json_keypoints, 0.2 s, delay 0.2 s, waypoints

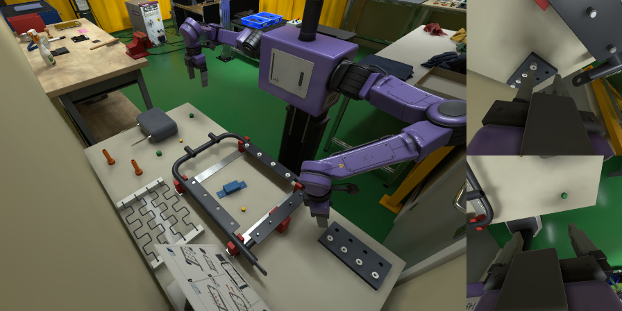R 340 -350 253, 0 0 -100, 0 -100 0, 94. L 415 418 95, -18 29 -94, -86 -50 0, 40. Base. Camera 848 488 750, -45 -52 -73, -75 66 -2
{"right": {"points": [339.7, -349.9, 372.9, 339.7, -292.8, 252.9, 339.8, -406.8, 252.8]}, "left": {"points": [435.9, 383.0, 207.2, 388.9, 403.2, 94.6, 440.6, 433.4, 94.4]}, "base": [0.0, 0.0, 0.000]}

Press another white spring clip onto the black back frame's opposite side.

{"right": {"points": [339.5, -349.9, 373.1, 339.6, -292.8, 253.1, 339.6, -406.8, 253.0]}, "left": {"points": [431.9, 423.8, 171.5, 392.2, 456.0, 58.9, 450.1, 471.6, 58.9]}, "base": [0.6, -0.1, 0.000]}
